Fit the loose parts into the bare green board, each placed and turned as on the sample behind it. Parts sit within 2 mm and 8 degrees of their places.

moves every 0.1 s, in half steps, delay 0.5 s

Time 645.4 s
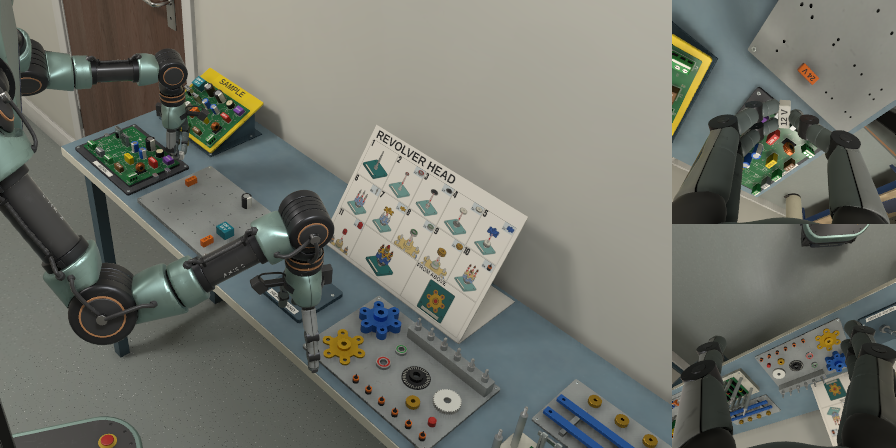C540 R502751481500600500470500595126t500425646i512574647m488574647e430718459 L418794666500600503492503400008t500513645i512488647m488488647e346719631

L406518547500450500500
L436530532500464500500
L461538519500478500500
L484530505
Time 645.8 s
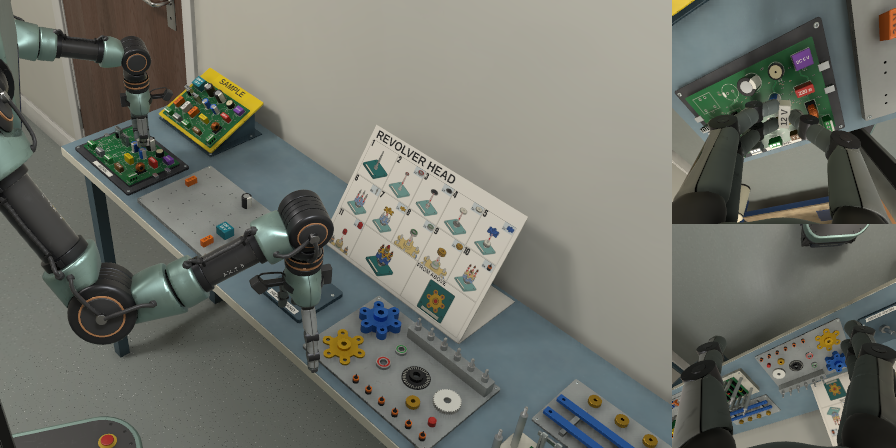C540 R502751481500600500470500595126t500425646i512574647m488574647e430718459 L394794679499600502534502406008t500513645i512488647m488488647e329706643

L494518498
hold
L498500496502500501500
L498498499
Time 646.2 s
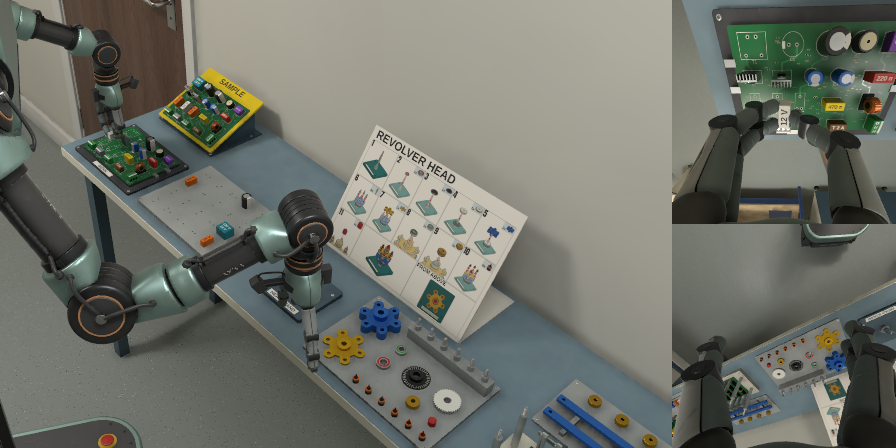C540 R502751481500600500470500595126t500425646i512574647m488574647e430718459 L375797689499600501565502424008t500513645i512488647m488488647e322696648

hold
hold
L500504500500502500500
L500512500500504500500
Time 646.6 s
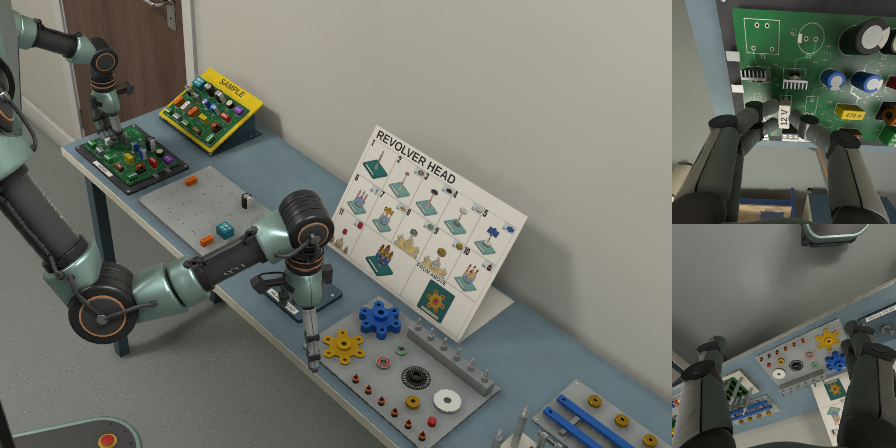C540 R502751481500600500470500595126t500425646i512574647m488574647e430718459 L373802690499600501568502427008t500513645i512488647m488488647e323700646

L500512500
L500506500
L498502499
L496500499
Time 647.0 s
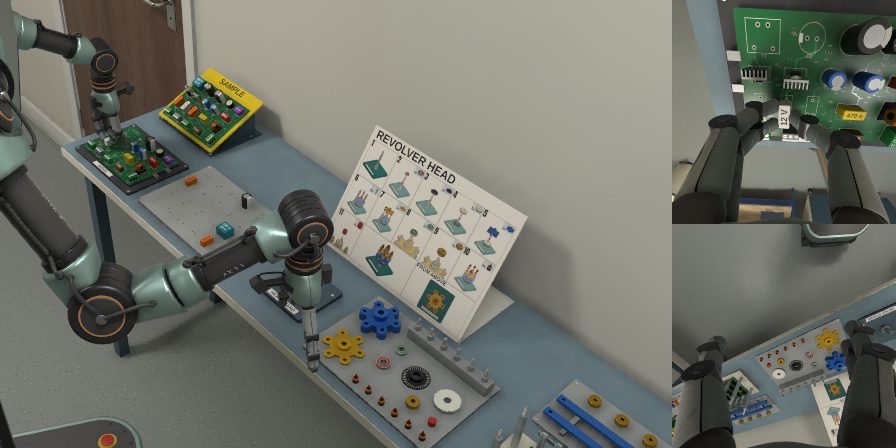C540 R502751481500600500470500595126t500425646i512574647m488574647e430718459 L373802690498600502568502427008t500513645i512488647m488488647e323700646

L495500496
L496500495
L499500494
L502502497
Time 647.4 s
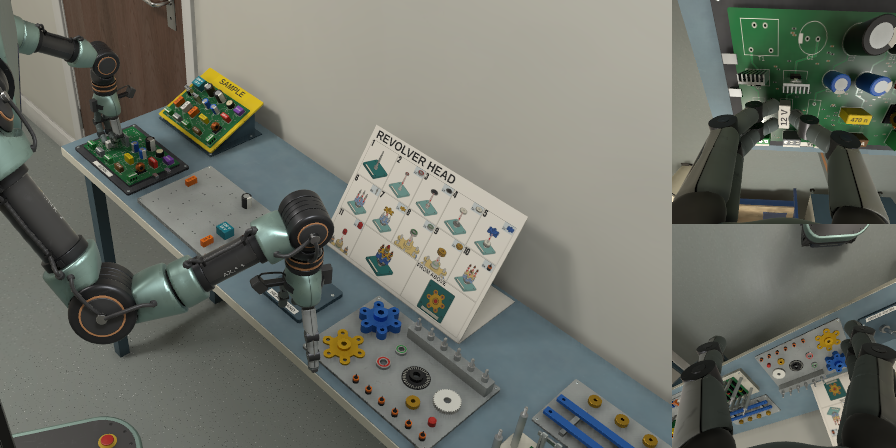C540 R502751481500600500470500595126t500425646i512574647m488574647e430718459 L374805690498600502567502426008t500513645i512488647m488488647e325702645

L501504498
L498504499
L497502500
hold
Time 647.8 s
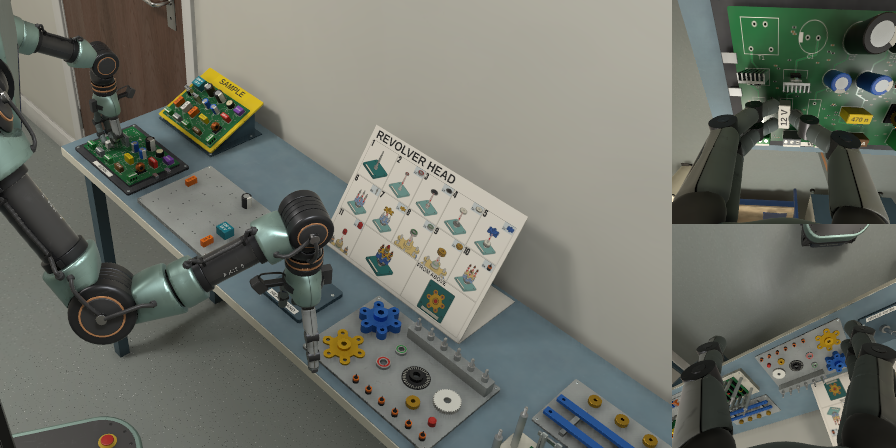C540 R502751481500600500470500595126t500425646i512574647m488574647e430718459 L373805690498600502567503426008t500513645i512488647m488488647e325702645

hold
Lt500494498i500506498m500505498
Lt500498499i500502499m500502499
Lt500501500i500499500m500499500
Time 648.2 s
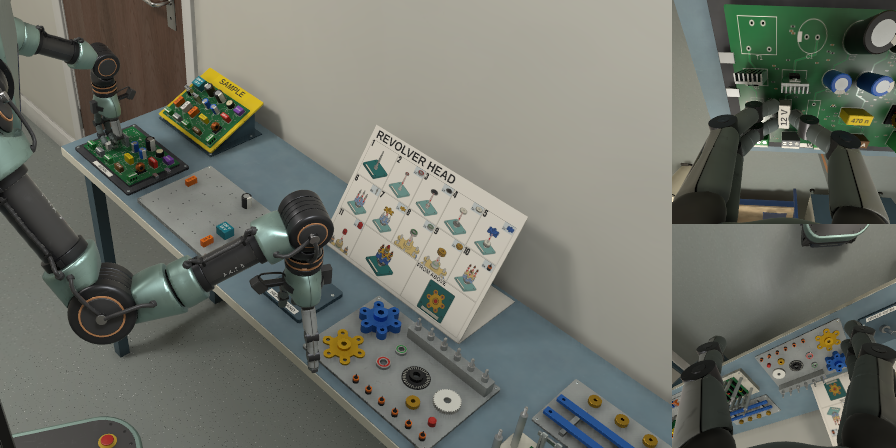C540 R502751481500600500470500595126t500425646i512574647m488574647e430718459 L374806690498600502567502426008t500513645i512487647m488488647e325703644

Lt500502500i500498500m500498500
Lt500503500i500496500m500496500
hold
hold
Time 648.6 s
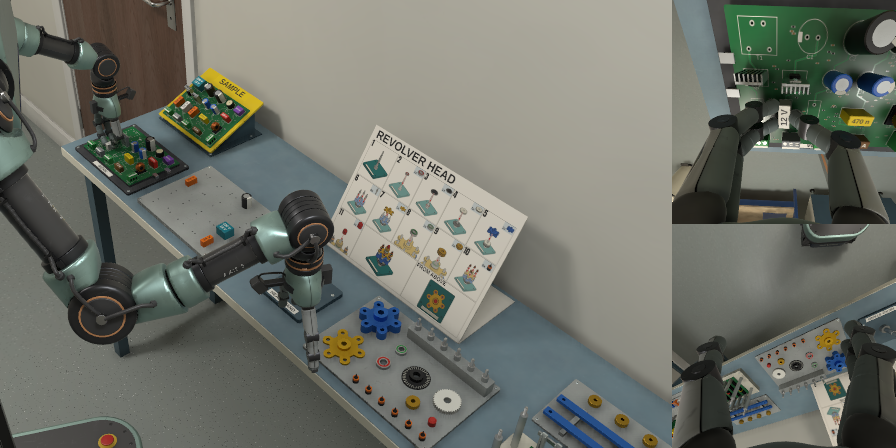C540 R502751481500600500470500595126t500425646i512574647m488574647e430718459 L374806690498600502567502426008t500513645i512488647m488488647e325703644

hold
Li500499500m500499500
L500490497
L501480496t500502500i500498500m500498500
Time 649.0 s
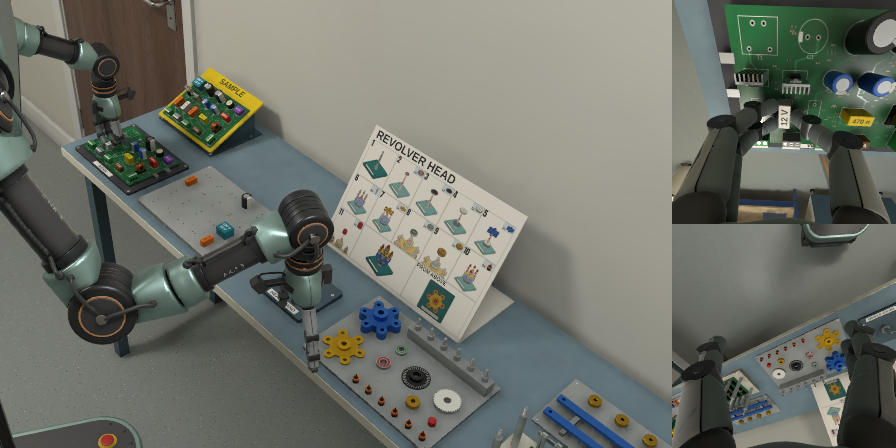C540 R502751481500600500470500595126t500425646i512574647m488574647e430718459 L373806690498600502567502426013t500516645i512486647m488486647e325703644

L508462493
L521450485t500502500i500498500m500498500
L547456470
L570474455t500501500
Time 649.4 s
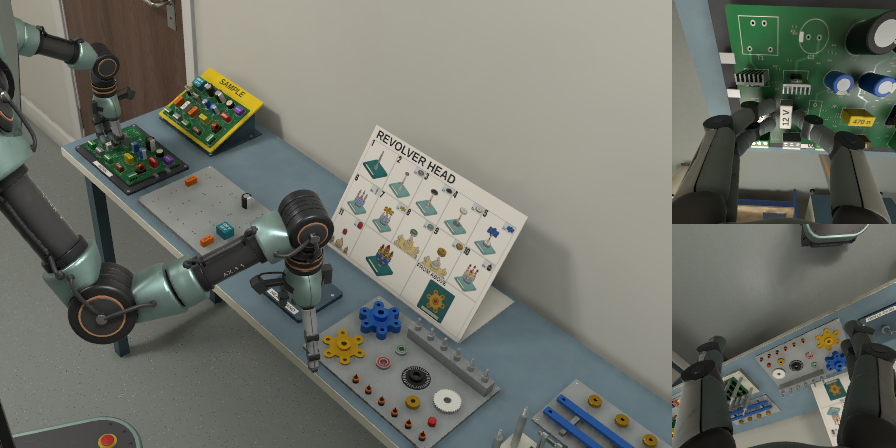C540 R502751481500600500470500595126t500425646i512574647m488574647e430718459 L373806690498600502567502426017t500518646i512483647m488483647e325703644

L593488442500498500500
L605494436
L610496432
L607498432502500501500
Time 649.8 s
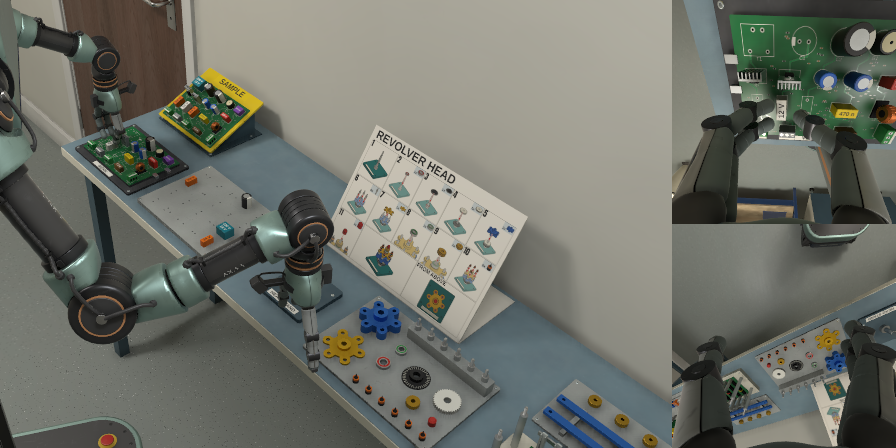C540 R502751481500600500470500595126t500425646i512574647m488574647e430718459 L376799689498600502567503426020t500519646i512481647m488482647e323698647

L607498432
L603498434503498500500
L597498440
L585502446
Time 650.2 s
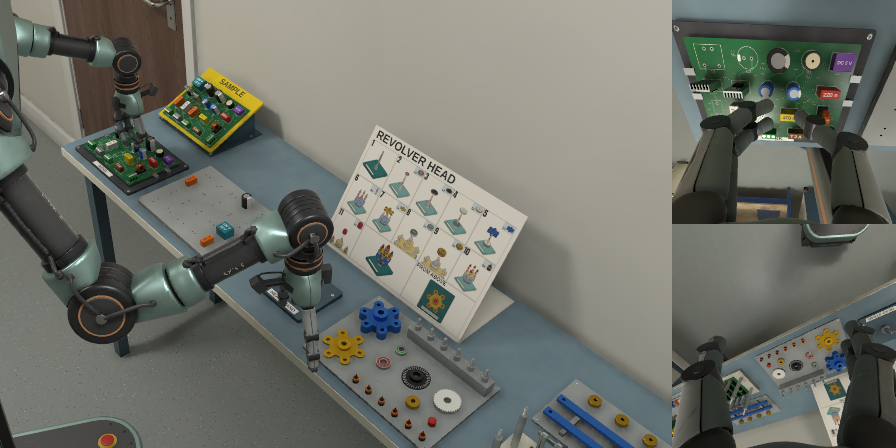C540 R502751481500600500470500595126t500425646i512574647m488574647e430718459 L396796676498600502568503426022t500520646i512481647m488481647e333711639

L557510463
L531518478
L513518490500500500500
L502512497
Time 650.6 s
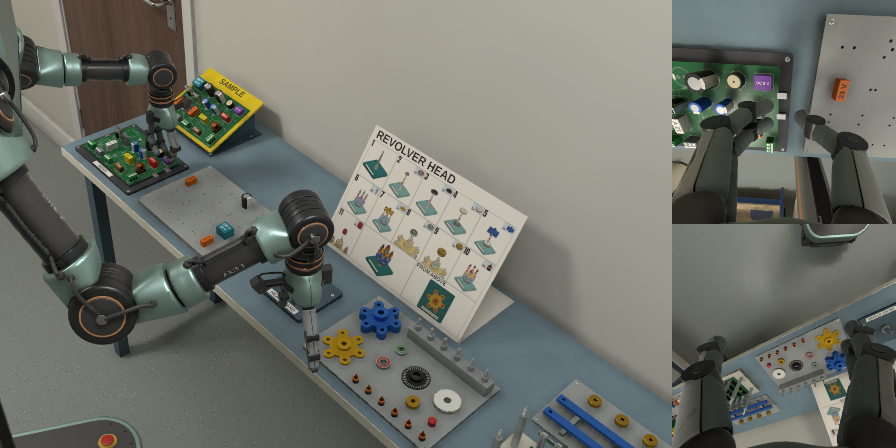C540 R502751481500600500470500595126t500425646i512574647m488574647e430718459 L415796665497600503568504427022t500520646i512481647m488481647e346720630

hold
hold
hold
L498510499
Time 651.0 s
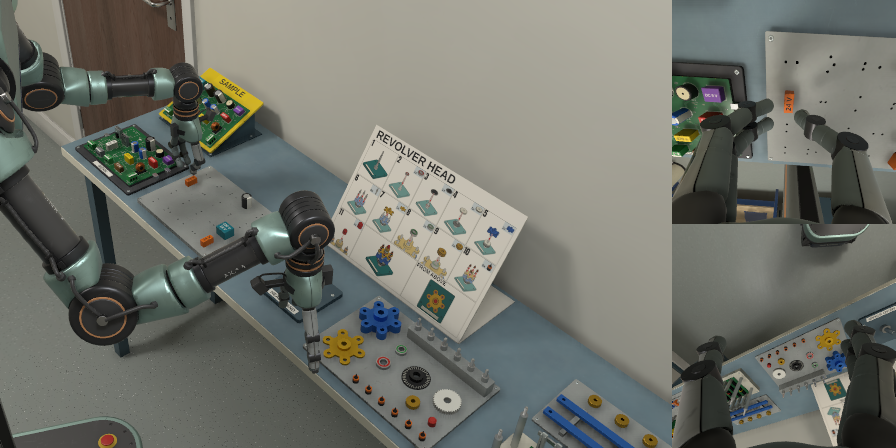C540 R502751480500600500470500595126t500425646i512574647m488574647e430718459 L429798656497600503568504427022t500520646i512481647m488481647e359724622

L498520499
L498524499
L497524500t500496500i500505500m500504500
L497518500t500495500i500506500m500505500
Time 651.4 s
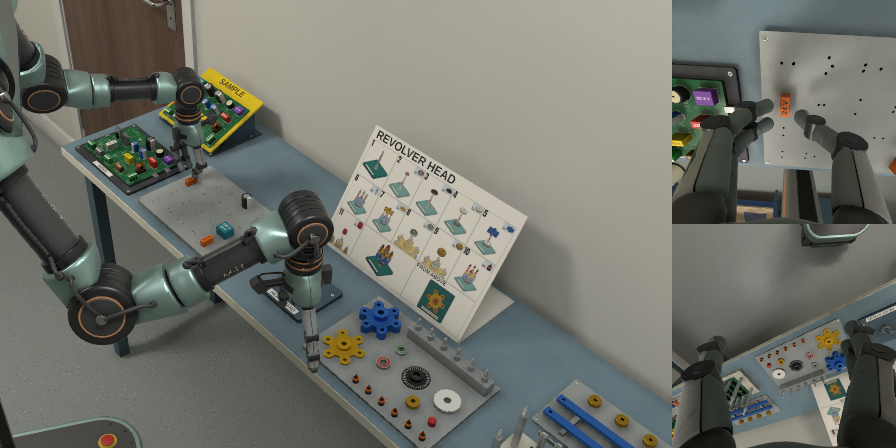C540 R502751481500600500470500595126t500425646i512574647m488574647e430718459 L430800656497600503568504427022t500520646i512481647m488481647e361724621

L498510499t500495500i500506500m500505500
L500504500t500495500i500506500m500505500
Lt500495500i500506500m500505500
Lt500499500i500503500m500505500
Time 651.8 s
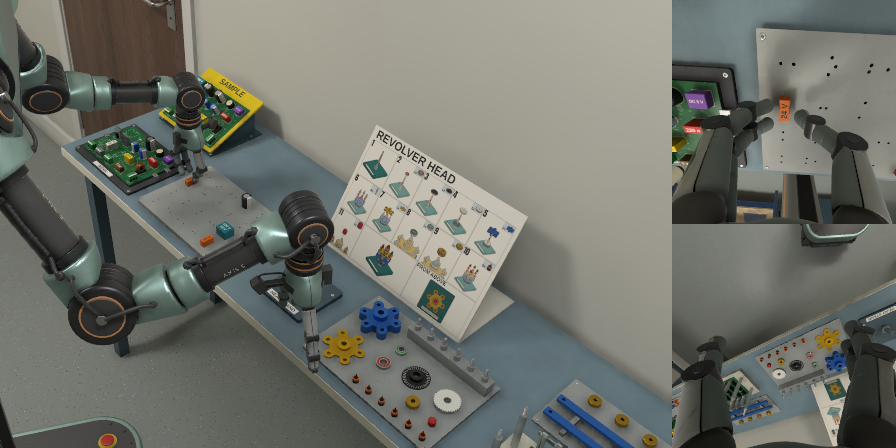C540 R502751481500600500470500595126t500425646i512574647m488574647e430718459 L430804656497600503568504427022t500520646i512481647m488481647e362725620

Lt500497499i500503499m500502499
L497498500t500493497i500505497m500504498
L497490500t500490496i500507497m500506497
L496478499
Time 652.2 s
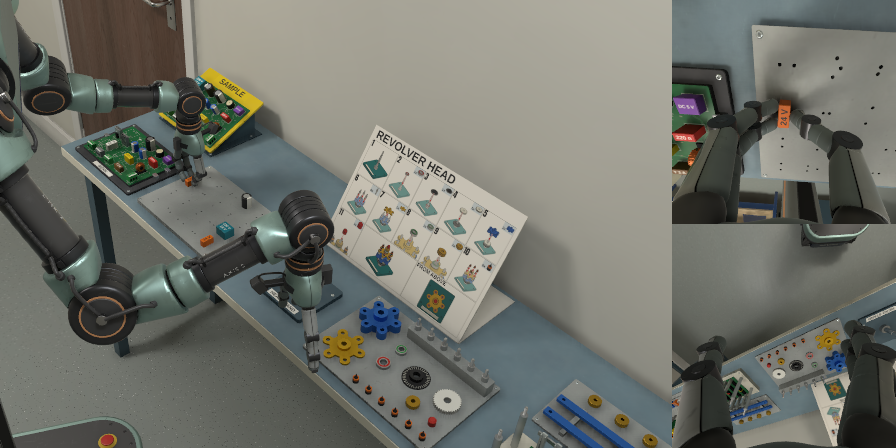C540 R502751481500600500470500595126t500425646i512574647m488574647e430718459 L430807656497600503568504427010t500515646i512487647m488486647e363725620

L486460505t500490496i500507497m500507497
L472446514
L446446530i500508497
L418462544498500499500
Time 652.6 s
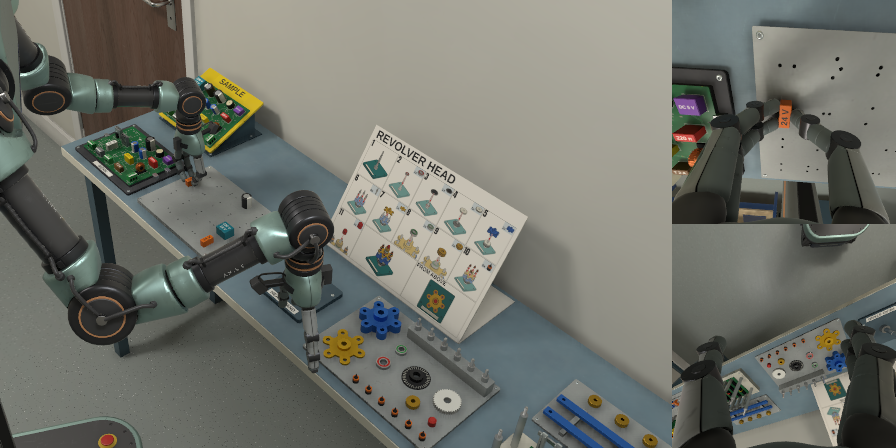C540 R502751481500600500470500595126t500425646i512574647m488574647e430718459 L430806656497600503568504427009t500514646i512488647m488487647e363725620

L394480556
L382492562
L376498567498500499500
L377500566
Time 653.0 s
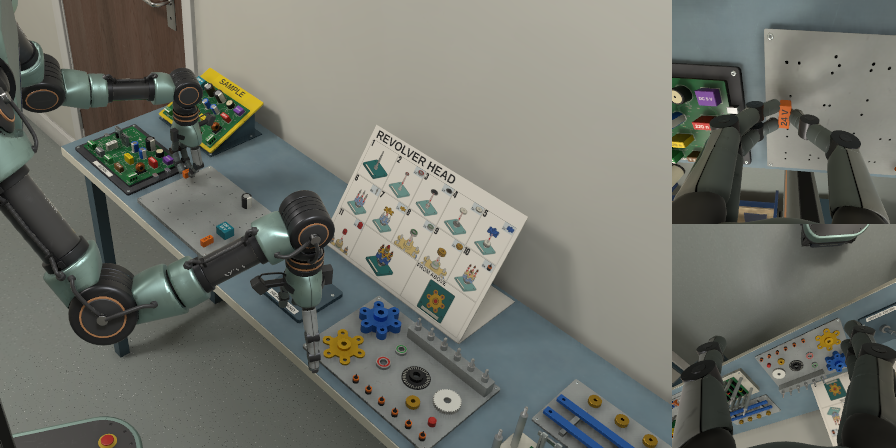C540 R502751481500600500470500595126t500425646i512574647m488574647e430718459 L427799658497600503568504427008t500514646i512488647m488488647e358724622

L390506558498500499500
L403514550
L431528536
L457536521
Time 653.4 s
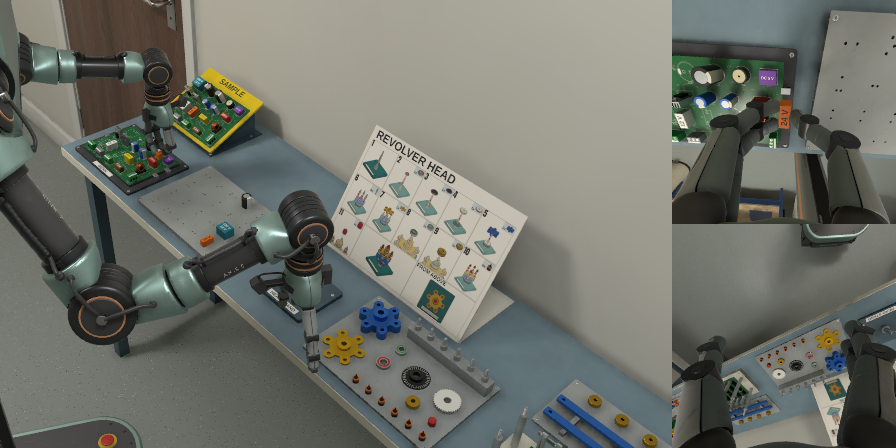C540 R502751481500600500470500595126t500425646i512574647m488574647e430718459 L408794668498600503568504427008t500514646i512488647m488488646e338716635

L481530506
L494516501
L498506499
hold
